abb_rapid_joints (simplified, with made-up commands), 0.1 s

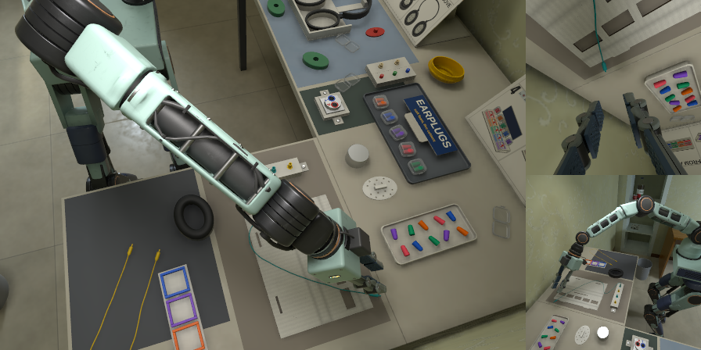R joints -14 66 34 59 -7 29 129, 670 486 905, 26 59 -76, -96 27 -11, 30. Torso joints 350. Base. Camera 762 240 1561, -45 13 -88, 22 98 3
MoveAbsJ [-13.7,66.0,34.2,58.7,-6.7,28.9,129.1], v10, fine, tool0;
g_MoveTo 30.0;
Set_torso [350.2];
Set_base [0.0,0.0,0.0];

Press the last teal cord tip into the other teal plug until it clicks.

MoveAbsJ [-12.7,73.9,37.6,52.9,-3.3,26.8,127.7], v400, fine, tool0;
